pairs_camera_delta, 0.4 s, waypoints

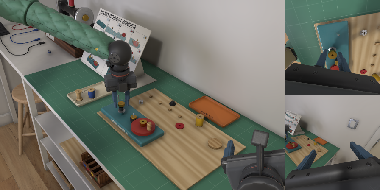R 247 101 610, 34 -36 87, 87 -22 -44, 110. L -81 31 1112, 0 84 54, 96 -15 24, 33. Camera 716, 1 -84 -54

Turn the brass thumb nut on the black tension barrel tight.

R: position x=+0 y=+0 z=+0 rotation rx=+0.0 ry=+0.0 rz=-0.1 | L: position x=+0 y=+0 z=+0 rotation rx=+0.2 ry=-22.2 rz=-14.2 grip=-19
